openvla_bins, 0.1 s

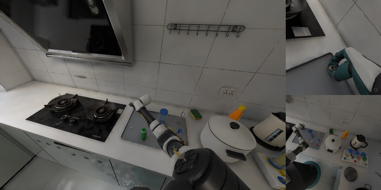R -36 143 902, -2 81 58, -33 -56 76, 15, tips 14 32 125, 24 62 126, 6 62 125, -10 40 61, -21 39 55. Base. Head -45 34. Camera 1465, 2 -81 -58

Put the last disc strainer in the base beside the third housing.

130 118 124 127 127 127 2 128 129 127 128 128 128 128 128 128 128 128 128 128 128 128 128 128 128 128 128
